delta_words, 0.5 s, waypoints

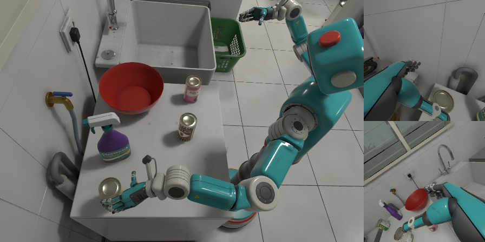R 288 466 736, -65 13 -75, -74 12 66, 63, tips 10 -8 81, 14 69 82, 3 70 83, -8 70 80, -19 69 68. L -105 595 171, -64 62 46, 62 6 78, 63, tips 10 20 74, 14 -81 75, 3 -82 76, -8 -82 73, -19 -79 59. Camera 1676, 8 84 54, 100 -10 0

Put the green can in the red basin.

R down 22 away 1 tipaway 0 L right 1 down 22t500501500i500500500m500500500r500499500l500500500
